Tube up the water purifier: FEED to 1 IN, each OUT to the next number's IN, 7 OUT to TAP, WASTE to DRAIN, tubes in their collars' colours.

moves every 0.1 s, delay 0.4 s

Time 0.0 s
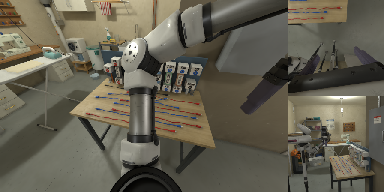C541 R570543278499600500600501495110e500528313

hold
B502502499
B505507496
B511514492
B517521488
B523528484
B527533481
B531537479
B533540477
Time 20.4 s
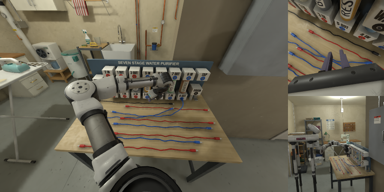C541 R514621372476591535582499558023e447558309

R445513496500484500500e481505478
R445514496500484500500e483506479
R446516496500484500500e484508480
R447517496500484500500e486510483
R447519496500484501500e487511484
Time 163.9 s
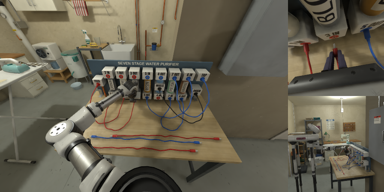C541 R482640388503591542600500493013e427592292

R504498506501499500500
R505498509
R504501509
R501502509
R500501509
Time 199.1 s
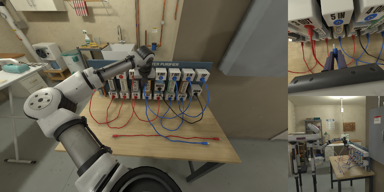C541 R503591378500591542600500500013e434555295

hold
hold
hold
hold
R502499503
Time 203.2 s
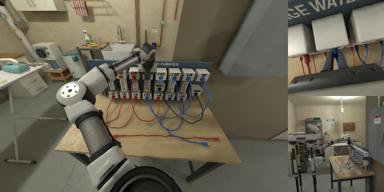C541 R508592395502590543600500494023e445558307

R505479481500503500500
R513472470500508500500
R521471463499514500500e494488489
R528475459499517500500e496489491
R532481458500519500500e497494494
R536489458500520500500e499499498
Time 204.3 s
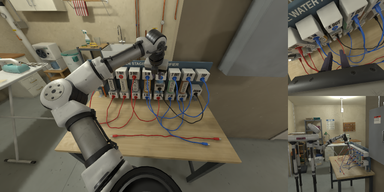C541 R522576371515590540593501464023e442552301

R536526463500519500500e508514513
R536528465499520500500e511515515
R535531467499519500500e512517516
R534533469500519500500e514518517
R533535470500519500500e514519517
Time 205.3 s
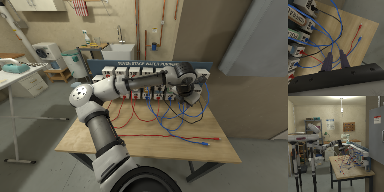C541 R559599333536591522550500414023e450565313

R530540475500519500500
R529541475500519500500
R528542476500519500500
R525540479500517500500
R519532486500513500500e519516507
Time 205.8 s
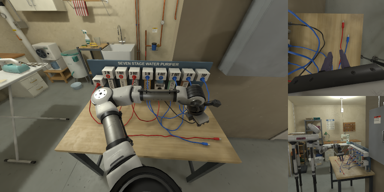C541 R575619319541591508519500402023e461575322

R511521492500508500500
R505509497
hold
R500500500
hold
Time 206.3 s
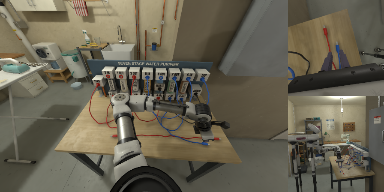C541 R587637308542591496490500401023e475587328

R501502500
R503508499500501500500
R504515498
R503520498500501500500
R502520499500501499500
R500516500
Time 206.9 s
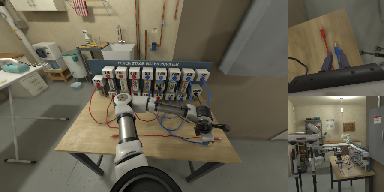C541 R589641307542591494486500401023e476588328

R500511501
R500506500
hold
hold
R500501500500500501477
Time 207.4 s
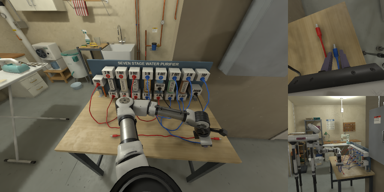C541 R591649307542590493484500401023e477593328

hold
hold
hold
hold
hold
R499497500500499500500
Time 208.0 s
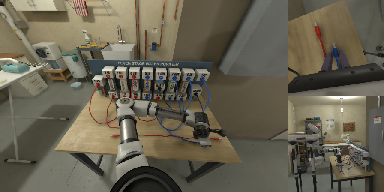C541 R591651307542591493484500401018e478594328

R496488502500498500500e494489500
R492476504500494500500
R487465508500488500500
R482461512500483500500
R479461515500481500500
R477463518500480500500
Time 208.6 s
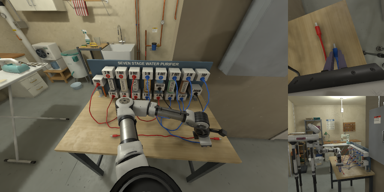C541 R590649307542591494485500401013e477592328

R476465519500481500500e476477490
R474466521500481500500e476476488
R474468522500481500500e475478487
R473469523500481500500
R473470525500481500500
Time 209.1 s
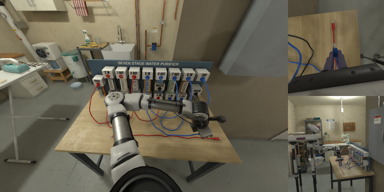C541 R581630313542591506513500401013e467582325

R472471526500480500500
R471473527500480500500
R471475528500481500500e483483485
R471476530500481500500
R471477531500481500500
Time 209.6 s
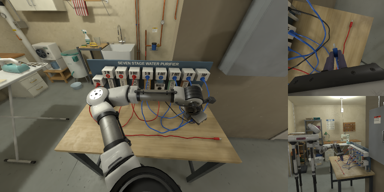C541 R569615323539590518542500409013e456572318

R472479532500481500500
R472481533500481500500
R472482534500480500500e494484490
R472484536500480500500
R473486537500481500500
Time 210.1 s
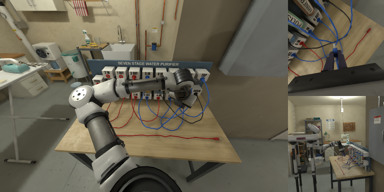C541 R553601340530590531573500432013e447565311

R475489539500481500500
R478492541501481501500
R482495543501481501500e511489505
R486499544500481500500e516491509
R490502542500484500500e517495511
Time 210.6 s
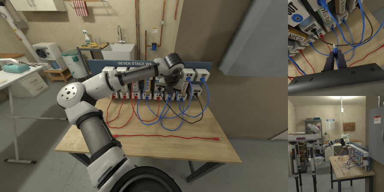C541 R540593356519590538590499457013e445559307

R496505535
R499504525
R500502512501500500500
hold
R501500500
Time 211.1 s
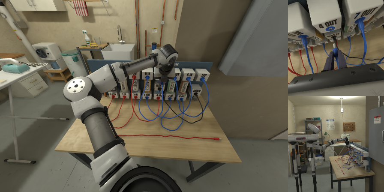C541 R530590379504591542600499492013e451555311

hold
hold
hold
R503499504
R506499509
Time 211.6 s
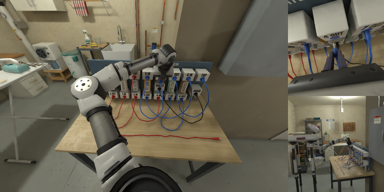C541 R530591386503590543600500494013e453556313

R506500511
R503502510
R500502509
R500501509
R500500511501501500500
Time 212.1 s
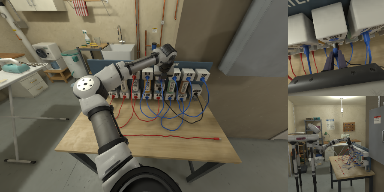C541 R531591387503590543600500494013e455556314

R500501512502501500500
R500501511503500500500e502498501
R500501510
R500501511
R500501512504500499500
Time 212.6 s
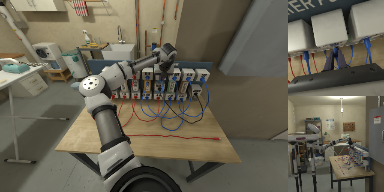C541 R532592392503591542600500494013e458557316

R500502513
R500502514
R500502515505500499500
R499502514
R499502513
